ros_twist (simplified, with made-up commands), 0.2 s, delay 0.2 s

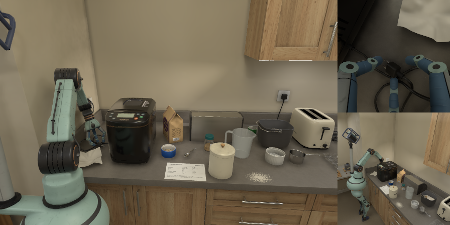R 472 70 41, -21 -32 -92, -7 95 -31, 51, tips 0 -33 146, 29 17 146, -29 17 146. Base. Camera -655 -469 699, 93 7 -37, 7 -100 -1

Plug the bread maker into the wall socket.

twist: {linear: {x: 0.014, y: -0.007, z: -0.001}, angular: {x: 0.05, y: 0.22, z: 0.47}}
gripper: {position: 0.020}
thumb: {thumb_x: 0.000, thumb_y: -0.106, thumb_z: 0.049}
index: {index_x: 0.135, index_y: 0.079, index_z: 0.070}
middle: {middle_x: -0.136, middle_y: 0.080, middle_z: 0.071}
cmd_vel: {linear: {x: 0.000, y: 0.000}, angular: {z: 0.00}}
